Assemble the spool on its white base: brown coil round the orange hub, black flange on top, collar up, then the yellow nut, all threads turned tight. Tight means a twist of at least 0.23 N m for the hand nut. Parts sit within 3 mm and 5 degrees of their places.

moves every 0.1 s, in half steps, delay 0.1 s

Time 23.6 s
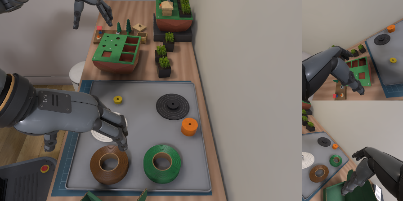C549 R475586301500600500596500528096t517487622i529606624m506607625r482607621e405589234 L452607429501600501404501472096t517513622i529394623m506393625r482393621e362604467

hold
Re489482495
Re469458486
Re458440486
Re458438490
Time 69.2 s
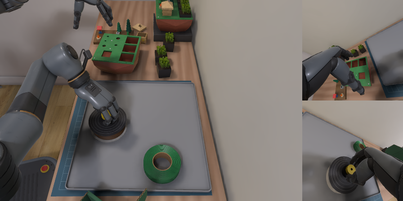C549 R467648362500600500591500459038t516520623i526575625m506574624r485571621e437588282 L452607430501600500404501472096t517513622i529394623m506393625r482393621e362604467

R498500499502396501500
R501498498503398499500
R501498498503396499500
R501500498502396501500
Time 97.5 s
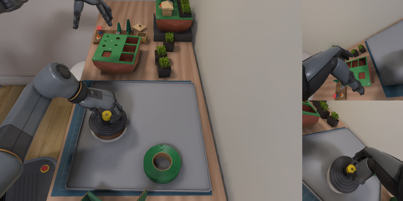C549 R467649362500600501599500516025t515527623i526569624m506569624r486564621e432590266 L451607430501600501404501472096t517513622i529394623m506393625r482393621e362604467

R501506498
hold
Rt506525491i499483495m500493497
R501508498499512502500t508535485i498477492m500490496
R501510498499524502500t508536484i498476492m500489496
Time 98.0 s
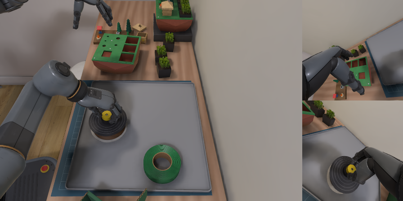C549 R467649362501600500599499513025t515527623i526569624m506569624r486564621e433591267 L451607429501600501404501472096t517513622i529394623m506393625r482393621e362604467

R501512498497536501500t508537484i498475492r500499500
R501512498497544501500m500488496
R501512498499546502500
R501514498499546502500i498475491
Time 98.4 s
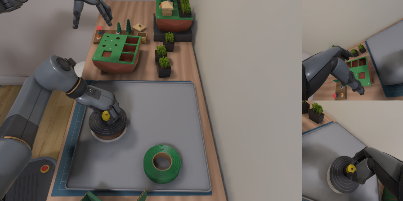C549 R467649362501600500599499489024t516528623i526569625m506569624r486564621e435592273 L451607429501600501404501472096t517513622i529394623m506393625r482393621e362604467

R501514498497542501500
R502514496497536503500
R502514496498534504500
R500514496499532502500
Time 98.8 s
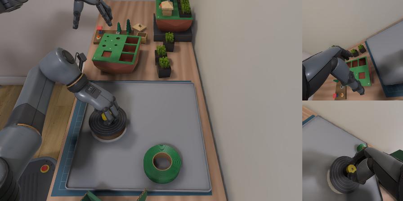C549 R467650362501600500592499461024t514528623i525569625m506569624r486563621e437595281 L451607430501600501404501472096t517513622i529394623m506393625r482393621e362604467

R499514497499526502500t512537483
R499514497499518502500
R499514497498514504500
R502502501500500500500
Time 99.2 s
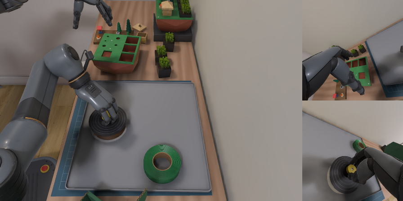C549 R467650362501600501584500445024t513528623i525568624m506569624r486563621e437597285 L451607429501600501404501472096t517513622i529394623m506393625r482393621e362604467

hold
R501502498
hold
hold
